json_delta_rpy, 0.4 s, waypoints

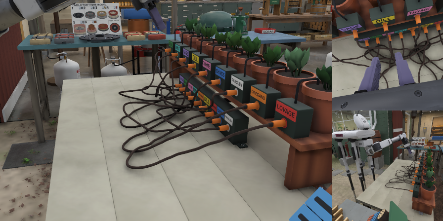R 798 90 276, 47 0 -88, 1 -100 0, 27. Base. Camera 543 -944 388, 24 90 -36, 97 -26 0

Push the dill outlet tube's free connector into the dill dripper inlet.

{"done": true}
